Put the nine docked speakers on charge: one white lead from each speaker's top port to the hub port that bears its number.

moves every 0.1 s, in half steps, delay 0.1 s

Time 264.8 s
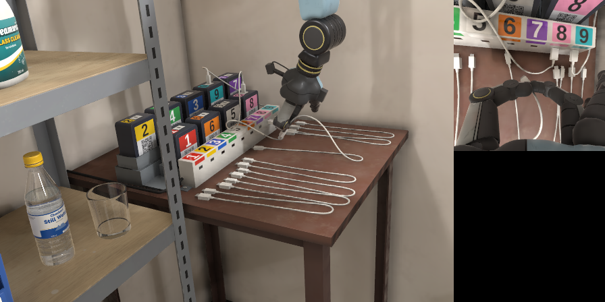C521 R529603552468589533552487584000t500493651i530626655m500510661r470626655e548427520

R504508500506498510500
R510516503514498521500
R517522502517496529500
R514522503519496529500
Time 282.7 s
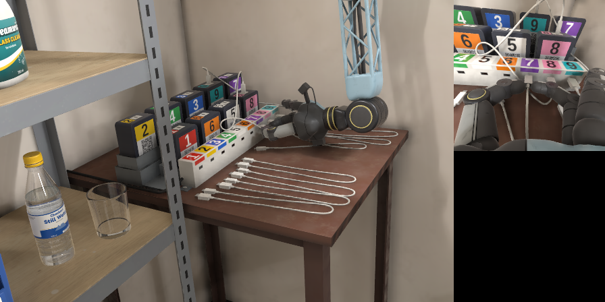C521 R519606561418522552553496585009t500481657i530616664m500513659r470626656e575476538

Rm500492498
Rt500507498i500504496m500492498
Ri500504496
Ri500504496
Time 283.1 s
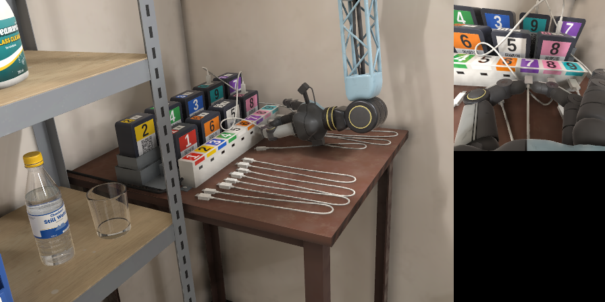C521 R519606561418522552553496585009t500481657i530620661m500514658r470626656e575476538

hold
hold
R480498513
R489498508
R496500504
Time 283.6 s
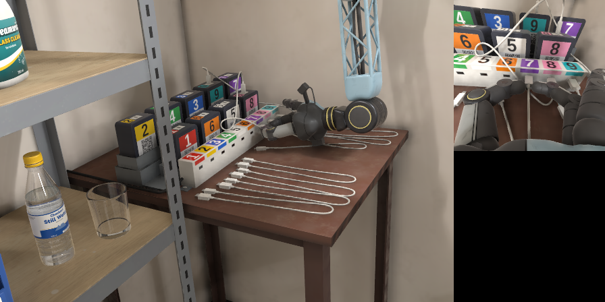C521 R519606561418522552553496585009t500482657i530620661m500514659r470626656e575476538

R500500500
R500500500i500504496
hold
Rm500492497
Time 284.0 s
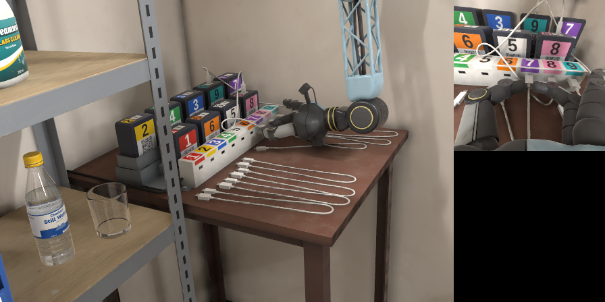C521 R519606561417521552552497585009t500482658i530619662m500514660r470626656e575477538

Ri500504496m500493498
hold
Rt500497500m500504500r500499501
R500500500t500493500i500505496m500509499
R502498501t500491500m500511499
R504494500t500494500m500511500
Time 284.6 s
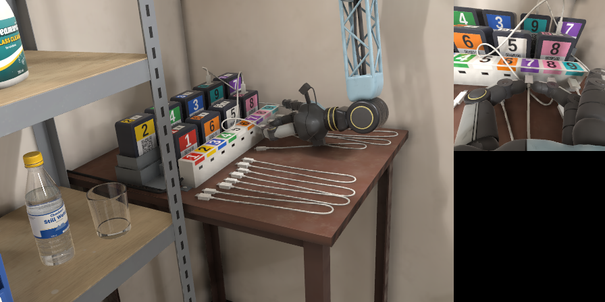C521 R519606560417521551552497585011t500481658i530618663m500515659r470626656e575477538

R507488499t500498500i500504496m500510501
R508482497m500507502
R508476493496500496500m500500501e490460502
R507474490484504488500i500505496m500496501
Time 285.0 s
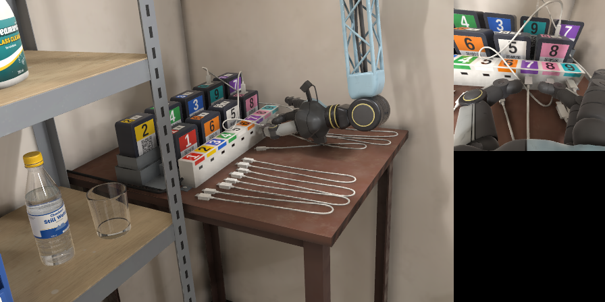C521 R520604560417521551552497585028t500475658i530621660m500527659r470625657e576475538

R504474487475506483500i500505496m500495500
R504476482470506480500
R504480479471506477500i500501499
R501484476473506473500m500499500
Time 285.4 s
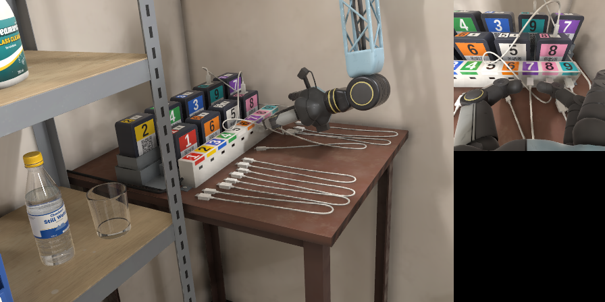C521 R522599558422537550555504583024t500476658i530625657m500523660r470625657e574460539

R500486473474506471500
R502486474477504471500
R499486475480504468500
R499490475482504464500
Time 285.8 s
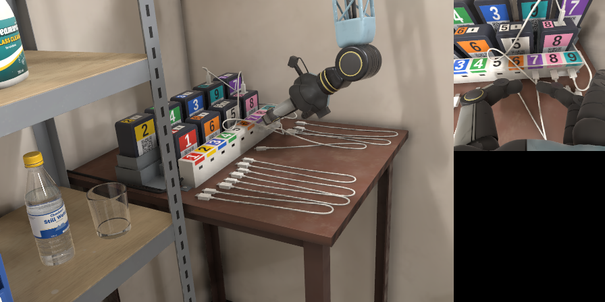C521 R522597553432559545560508580023t500476658i530623658m500522660r470625657e568442535

R497490474485506463500
R498490472487506462500
R498492472490506462500e410440426
R497496474493506461500
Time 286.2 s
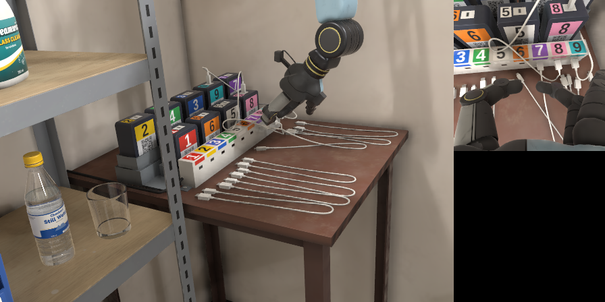C521 R523595546453579539564500577023t500476658i530623658m500522660r470625657e553424523

R494508477495506464500
R495526478496506471500
R495540484498504481500
R494548495
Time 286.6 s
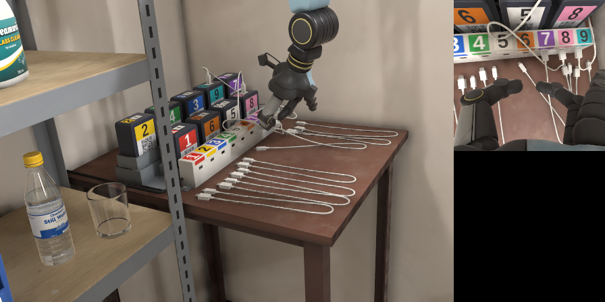C521 R522597542471588538566490575023t500476658i530623658m500522660r470625657e540421512

R495540502
hold
hold
hold
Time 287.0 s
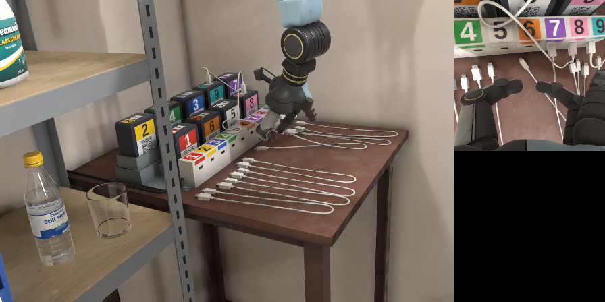C521 R522604542474589538566488574023t500476658i530623658m500522660r470625657e535428510

R500500500
hold
hold
hold
R487512507500502500500t500498500m500502500
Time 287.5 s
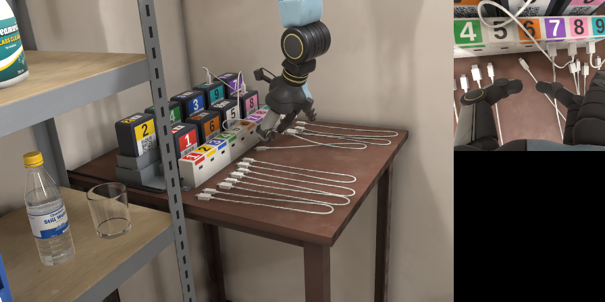C521 R522604541474589538566487574023t500476658i530623658m500522660r470625657e535428510

R476526517
R466536523500504500500
R468536524
R476534517
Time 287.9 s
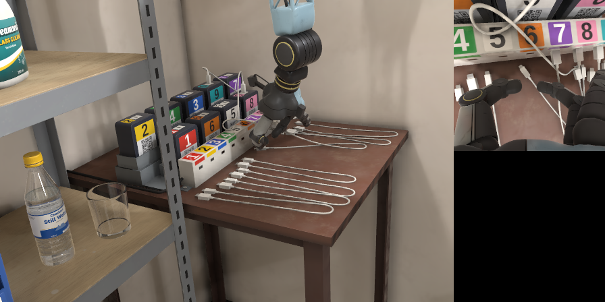C521 R517610545475589538567488573027t500474658i530623658m500524660r470625657e533432510

R487528509
R494522504
R496516503
R499510502
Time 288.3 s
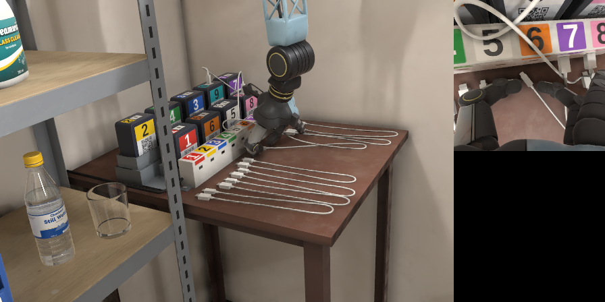C521 R514615547475589538568487573026t500474657i530623658m500524660r470625657e532438510

hold
hold
R502506501501500498500t500498502
hold
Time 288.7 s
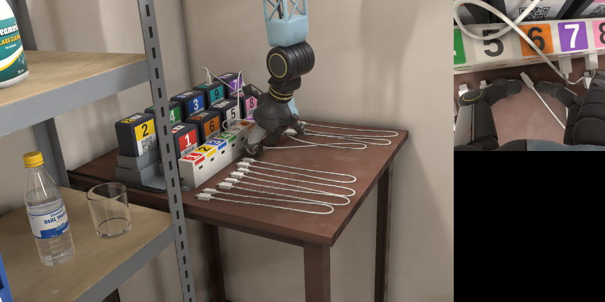C521 R514615547475589538568488573026t500475656i530623658m500524660r470625657e532439510

Rt500498503
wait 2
Rt500502502m500496500
Rt500504501m500495500
Rm500495500
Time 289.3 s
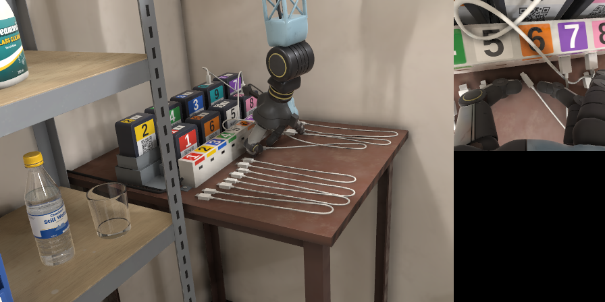C521 R514615547475589538567488573024t500475657i530623658m500523660r470625657e532439510

Rt500503501m500495500
Rt500502501m500495500
Rt500502501m500495500
Rt500502501m500495500
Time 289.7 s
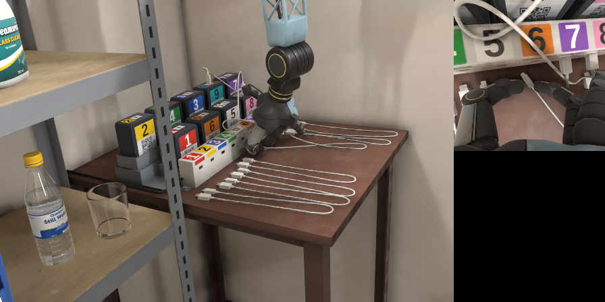C521 R514615547475589538568488573015t500479657i530623658m500517660r470625657e532439510

Rt500503501m500501500
Rt500500501i500501499m500497498r500499501
Rt500502500i500499501m500495498r500495504
R504506502i500497503m500494498r500493506
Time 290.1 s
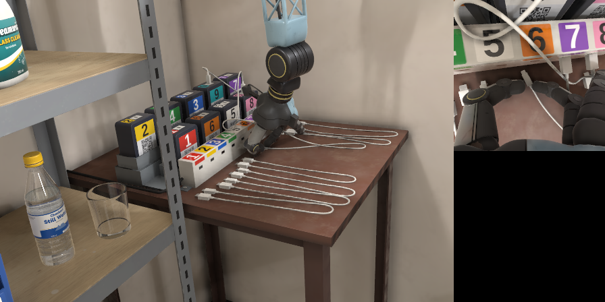C521 R514615547475589538568487573011t500481657i530623658m500515660r470625657e532439510

Rt500502500i500495504m500494498r500493506
Rt500503500i500494505m500495498r500492506
Rt500504499i500493505m500494497r500492506
Ri500492506m500494497r500492506
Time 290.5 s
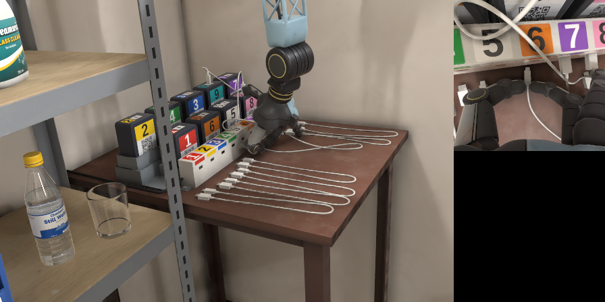C521 R514615547475589539568487573006t500482656i530620661m500510659r470616664e532439510

Rt500505499m500492497r500492505
Rt500506498i500492506m500492496r500492505
Rm500491496
R504506497t500507497i500492506m500489494r500492505e498506499
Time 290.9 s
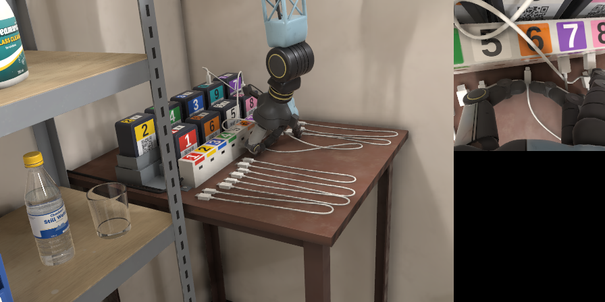C521 R514615547476589539568487572005t500482657i530617663m500510659r470612667e531439509

R509506491r500492505
R513506487i500492505r500492505
R516506486t500508497i500492505r500492505
R515506487i500492505r500492505
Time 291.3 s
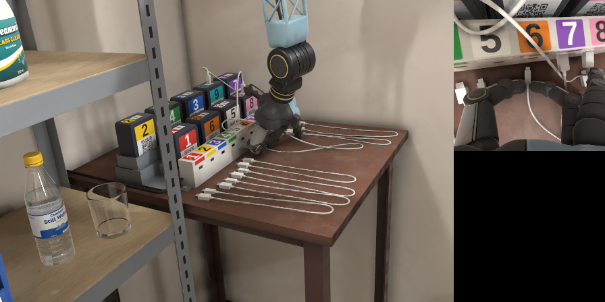C521 R515615546476589540567486573005t500482657i530613666m500510659r470609669e530439508

Ri500492505r500492505
Ri500492505m500488494r500492505
Ri500492505
Ri500492505r500493504
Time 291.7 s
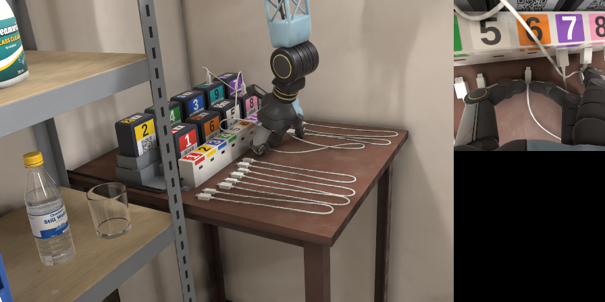C521 R517615546476589540567485573005t500483658i530607670m500510660r470607670e530439508

hold
R500500500500500500500
hold
hold
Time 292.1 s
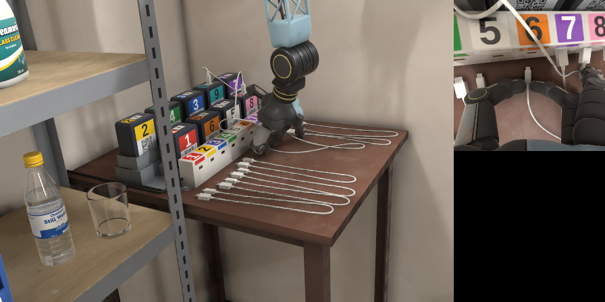C521 R517615546477589540566484573005t500482658i530605672m500510660r470606671e529439507

hold
R500500500500500500500
hold
Rt500509495i500496502m500488493r500495502
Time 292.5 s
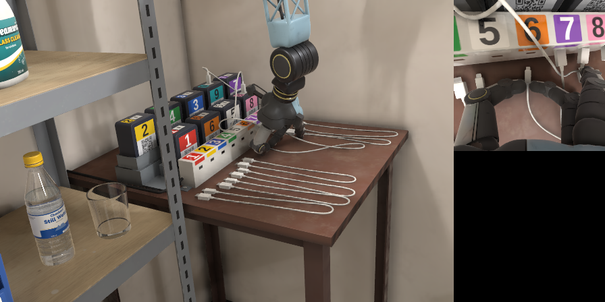C521 R517614546478588541567483572004t500482658i530604672m500510660r470603673e528439506

hold
Rr500496502
Rt500507496i500500499m500490494r500500501
Rt500503498i500510494m500498497r500509495
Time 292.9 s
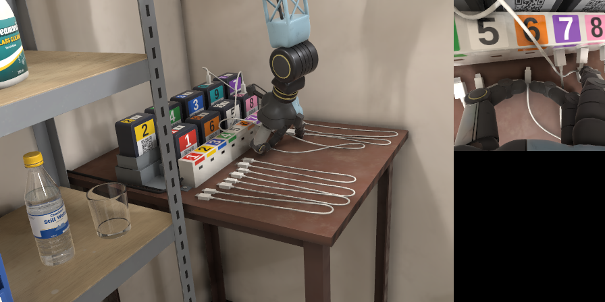C521 R517614546478588541567483572004t500483658i530603673m500510660r470602673e528439506

Rt500498499i500516489m500506499r500513492
Rt500497500i500516489m500508500r500513491
Rt500496500i500512490m500509501r500513490
Ri500508493m500505501r500510491
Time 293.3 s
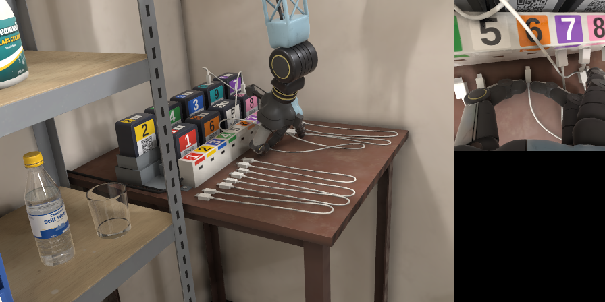C521 R517615546477588541567483573009t500482658i530617663m500514659r470613667e528439506

Ri500504496r500509493
hold
R501504498497496501500
R503508495496490504500
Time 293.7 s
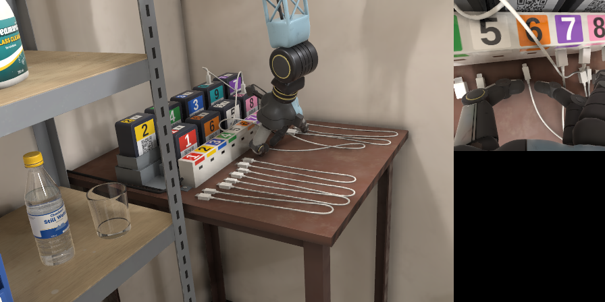C521 R517615546477588541566484573016t500479658i530624657m500519660r470625657e529439507

R504510496496490504500
R504508497496494503500t500500501
hold
Rt500499502
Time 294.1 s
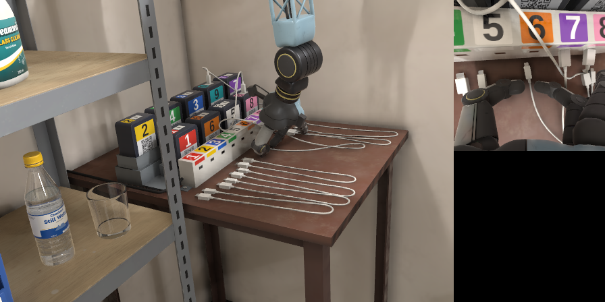C521 R517615545473589537563487577015t500480656i530624657m500519660r470625657e534439512

hold
Rt500498503
Rt500497503
hold
R503506499t500497503
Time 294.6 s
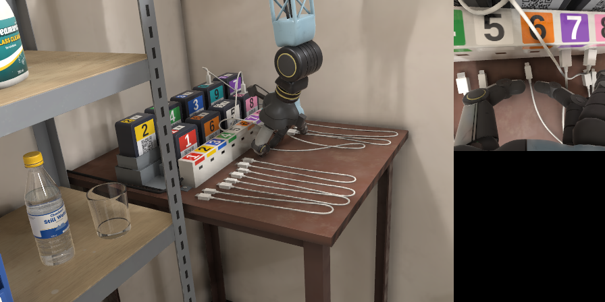C521 R517615545473589537563488577015t500481657i530624657m500519660r470625657e534439512

R503504499
R503498499t500496504
R500494500
R489494504
R480498508
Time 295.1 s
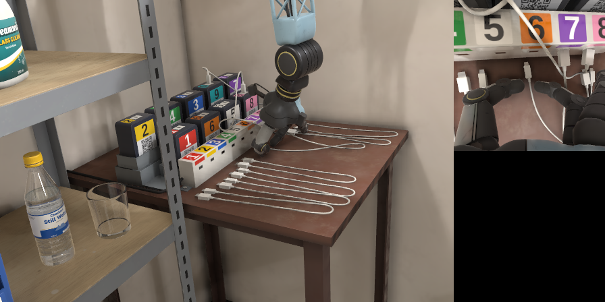C521 R517614545473589537563487577017t500478660i530624657m500519660r470625657e534438512

R485506508t500500499
R495512502t500502498
R500512500t500502498
hold
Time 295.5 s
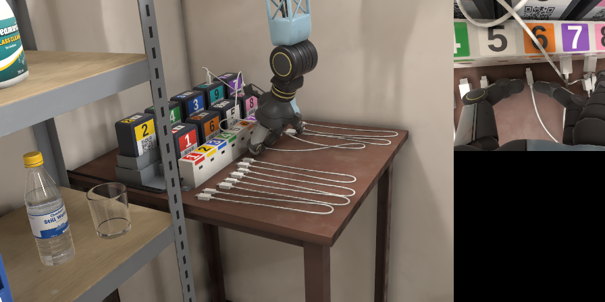C521 R514615546473589537563487577017t500479658i530624657m500519660r470625657e533439511

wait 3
Rm500498500
Rt500503501m500495500
hold
Rt500503501m500495500
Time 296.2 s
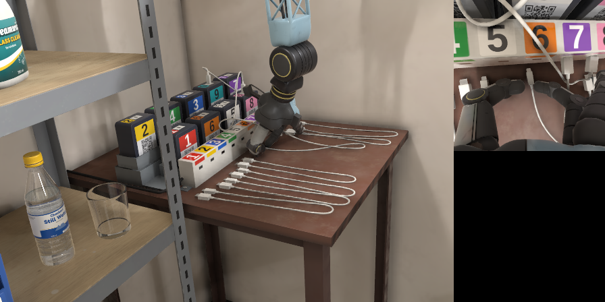C521 R514615546473589537563488577014t500480657i530624657m500517660r470625657e533439511

Rt500503501m500495500
Rm500495500
Rt500498501m500499500
Rt500503498i500497503m500491495r500496503
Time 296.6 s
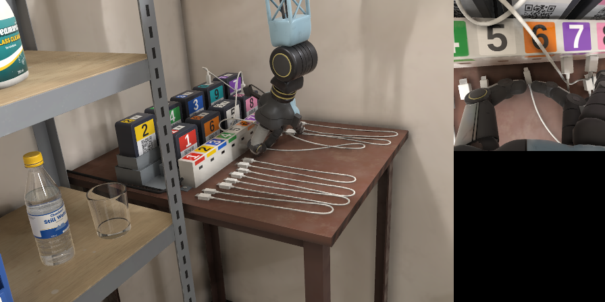C521 R514615546473589537563487577006t500483657i530624657m500513661r470625657e533439511

Rt500508495i500494505m500484489r500493506
Rt500512493i500493506m500479486r500493506
Rt500512494i500492506r500492506
Rt500513493i500492506m500479486r500492506
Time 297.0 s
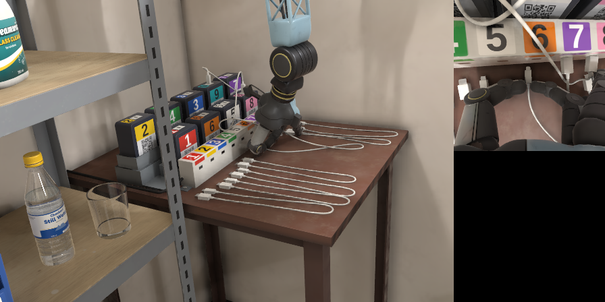C521 R514615546473589537563487577005t500483656i530621660m500511660r470619661e533439511

Ri500492506r500492506
Ri500492506r500492505
Ri500492506r500492505
hold
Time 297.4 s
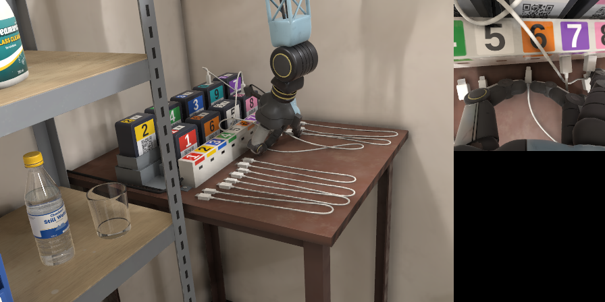C521 R515615547473589537563487576005t500483657i530617663m500511660r470612667e533439511

Ri500492505r500492505
hold
hold
Ri500499501m500479487r500499501
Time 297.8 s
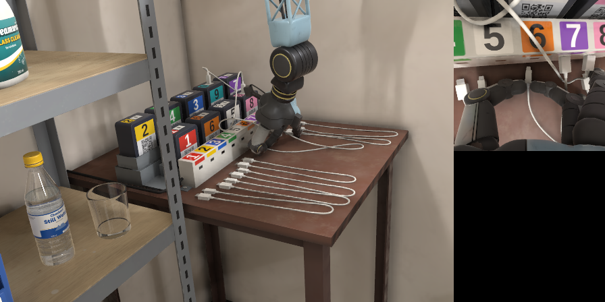C521 R515615547474589538563486576005t500483657i530615664m500511660r470611667e532439510

Ri500512490r500512491
hold
Ri500511490m500478486r500512490
Ri500507494r500510491
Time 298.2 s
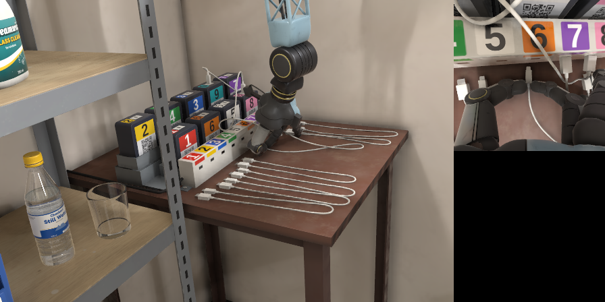C521 R515615546474589538563487576005t500484657i530623658m500512660r470619662e532439510

Ri500502499r500505495
Ri500498502r500502499
Rt500512493i500497503m500478485
hold
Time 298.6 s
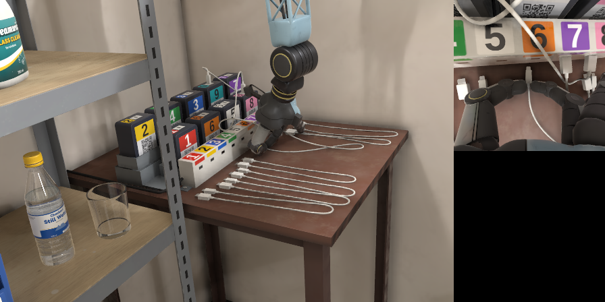C521 R515615547473589537563487577005t500484657i530627655m500512660r470626655e533439511

hold
R501496494
R504486488498498499500
R501474485492498489500
R499466484486498479500
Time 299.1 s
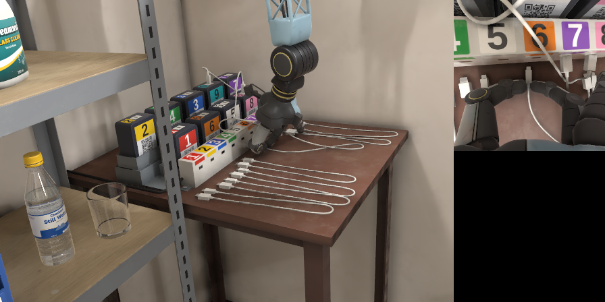C521 R515614545473589536562487577005t500484657i530627655m500511660r470626656e533436510

R492460489479496474500
R493460492475496470500
R494458499474496467500
R490458502474496467500
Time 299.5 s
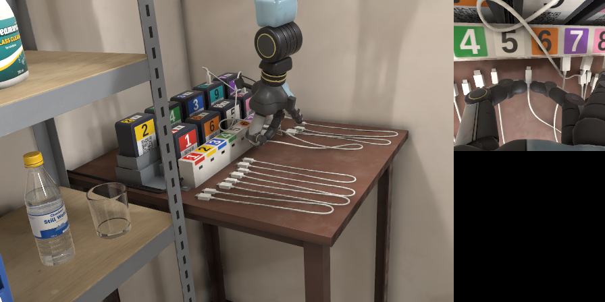C521 R515606543490597522558488580005t500483657i530627655m500511660r470626656e530426504

R486460506476496468500
R481462511476498468500
R477474515479498474500
R473486518485498481500
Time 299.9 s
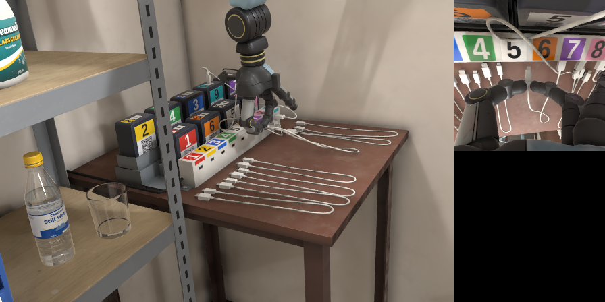C521 R512599544511599506554489583005t500483657i530627655m500511660r470626656e527424500

R476490517492498494500
R480488513498498504500
R487488509501498512500
R489492508504500515500
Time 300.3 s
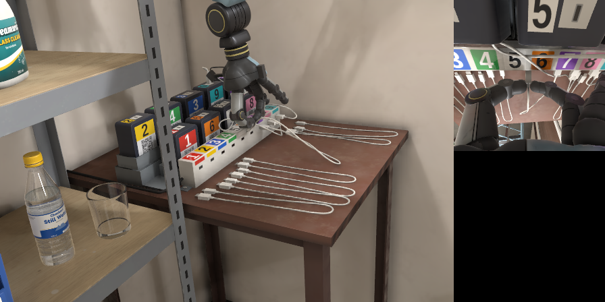C521 R508597546514599502552491585005t500483657i530627655m500511660r470626656e529425502

R491496509504500513500
R493498505505500512500
hold
R498498499
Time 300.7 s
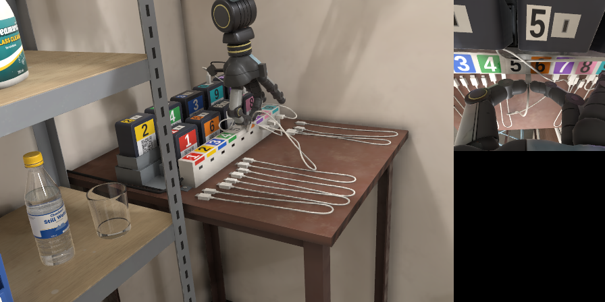C521 R506596548505600505553493585005t500483657i530627655m500511660r470626656e532423505

R506492496
R513480493
R518460496e518460500
R516442499501498498500e519446494
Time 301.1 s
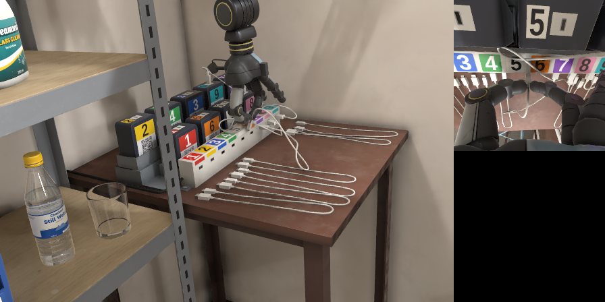C521 R508593547505600505553493585004t500483657i530627655m500511660r470626656e533418504

R513432506503488495500e507444477
R506430510506476487500e489450459
R502434510508468484500e478458449
R501436512509466482500
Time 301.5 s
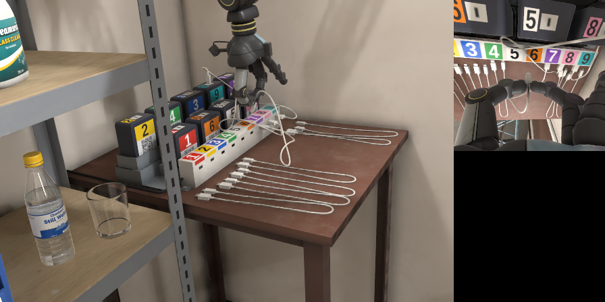C521 R510582548507599508546490588004t500483657i530627655m500511660r470626656e534410500

R504438511507464481500
R503438513508464479500
R503440517507464481500
R500442522504464482500
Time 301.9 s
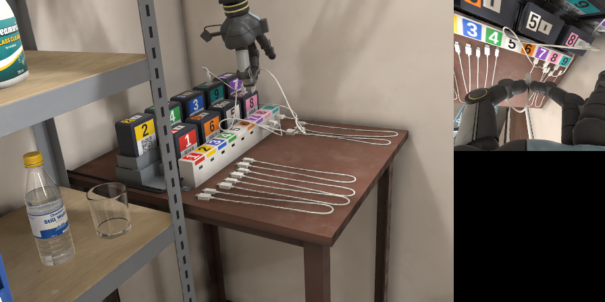C521 R511567551517597518517479596004t500483657i530627655m500511660r470626656e529400488

R499454538503464481500
R496466552503462481500
R494482562503464481500
R492488565502464483500
